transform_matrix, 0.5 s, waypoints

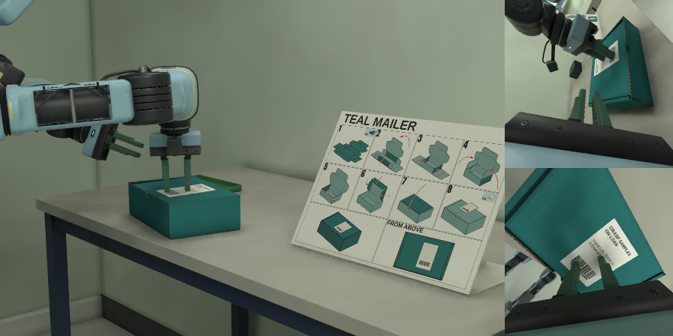R 561 -17 870, 2 0 -100, 92 -39 2, 34. L 516 133 935, 68 -67 -30, -35 6 -93, 13. Base. Camera -46 -1662 1235, 43 89 -18, 90 -44 -1
right matrix: 0.386 0.922 0.022 0.561 0.922 -0.387 -0.001 -0.017 0.008 0.021 -1.000 0.870; gripper: 0.034
left matrix: -0.640 -0.352 0.683 0.516 -0.743 0.056 -0.667 0.133 0.196 -0.934 -0.298 0.935; gripper: 0.013
base: 0.000 0.000 0.000

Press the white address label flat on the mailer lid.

right matrix: 0.632 0.769 0.101 0.561 0.771 -0.637 0.024 -0.064 0.083 0.062 -0.995 0.913; gripper: 0.081
left matrix: -0.640 -0.351 0.683 0.515 -0.743 0.057 -0.667 0.157 0.195 -0.934 -0.298 0.942; gripper: 0.054
